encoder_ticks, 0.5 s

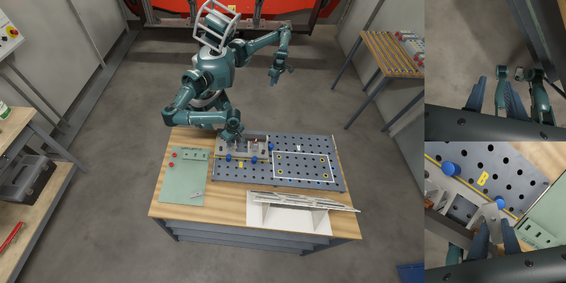R joints 117 65 -105 102 -77 97 42, 437 -340 1018, -1 0 -100, -10 -100 0, 21. L joints 119 58 -100 125 -69 94 59, 349 214 1028, 0 0 -100, -14 -99 0, 30. Torso joints 349. Base. Camera 792 -849 1915, -40 41 -82, 74 67 -3
3377,2783,850,3207,1171,3151,2526,21,3401,2703,915,3465,1262,3115,2714,30,349,0,0,2048

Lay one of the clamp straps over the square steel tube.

3378,2545,851,3069,1241,3119,3038,1,3402,2703,916,3465,1263,3116,2714,30,349,0,0,2048
